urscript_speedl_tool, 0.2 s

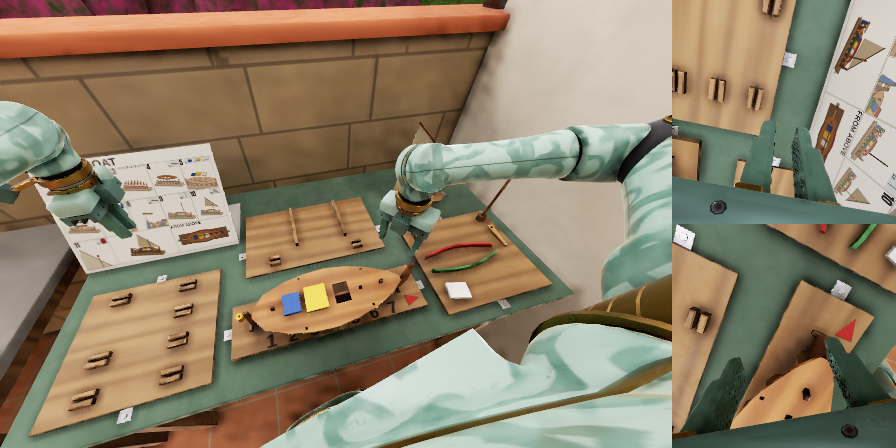R 149 431 322, 0 100 0, 80 0 -60, 69. L -451 367 309, 0 100 0, -25 0 97, 16. Base. Head -24 49. Camera 567, 0 75 66, 100 0 0

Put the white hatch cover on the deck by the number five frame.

speedl(in_tool([0.103, 0.129, -0.003, 0.05, 0.01, -0.49]), a=5) # right
rq_move(95) # right
speedl(in_tool([0.000, 0.000, 0.000, 0.00, 0.00, 0.00]), a=5) # left
rq_move(218) # left
set_base([0.000, 0.000, 0.00])
set_head([0.00, 0.00])
